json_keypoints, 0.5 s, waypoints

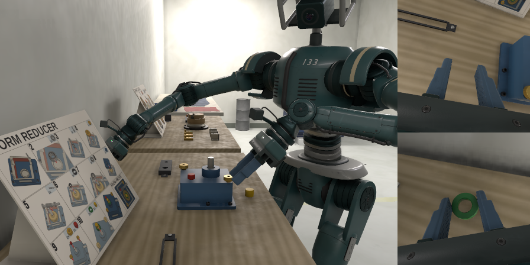R 664 -363 42, 74 -5 -67, -6 -100 1, 37. L 472 162 136, 61 -36 -70, -50 -86 0, 35. Base. Camera 958 761 392, -52 -83 -20, -85 53 1
{"right": {"points": [575.3, -356.0, 123.4, 665.4, -334.2, 42.1, 661.9, -390.8, 42.9]}, "left": {"points": [398.6, 205.4, 220.2, 458.1, 138.6, 135.7, 485.7, 185.8, 135.5]}, "base": [0.0, 0.0, 0.000]}

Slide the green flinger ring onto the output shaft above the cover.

{"right": {"points": [500.1, -300.6, 162.9, 577.1, -251.5, 81.6, 591.5, -296.8, 81.8]}, "left": {"points": [397.8, 205.0, 220.0, 457.5, 138.3, 135.5, 485.2, 185.5, 135.5]}, "base": [0.0, 0.2, 0.000]}
